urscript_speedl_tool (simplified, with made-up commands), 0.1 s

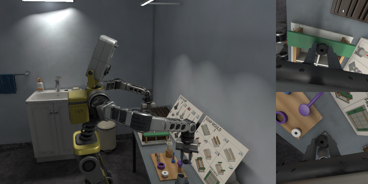R 257 683 962, 0 100 0, 95 -1 -30, 28. L 85 719 1647, 0 100 0, 98 0 18, 28. Base. Camera 1620, 0 29 96, 100 0 0

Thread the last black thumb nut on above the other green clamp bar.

right: speedl(in_tool([0.162, -0.174, 0.001, 0.02, 0.01, -0.65]), a=5)
right: rq_move(255)
left: speedl(in_tool([0.000, 0.000, 0.000, 0.00, 0.00, 0.00]), a=5)
left: rq_move(213)
set_base([0.000, 0.000, 0.00])
